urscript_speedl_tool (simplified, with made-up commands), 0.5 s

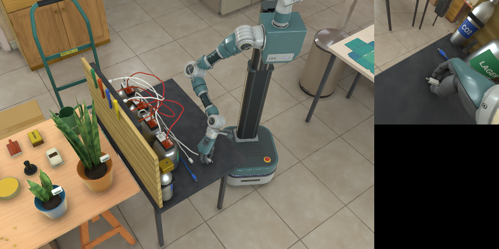R 125 1619 1101, 9 99 -7, -64 0 -77, 19, tips 15 29 125, 24 63 126, 6 63 124, -10 40 66, -22 39 59. Base. Camera 2334, 1 77 64, 100 -1 0

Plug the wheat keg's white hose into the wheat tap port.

speedl(in_tool([-0.001, -0.002, 0.002, 0.00, 0.00, 0.00]), a=5)
rq_move(255)
set_thumb([0.004, 0.034, -0.013])
set_index([-0.003, -0.018, -0.006])
set_middle([-0.001, -0.013, -0.006])
set_ring([0.000, 0.000, -0.004])
set_little([0.002, 0.000, -0.004])
set_base([0.000, 0.000, 0.000])
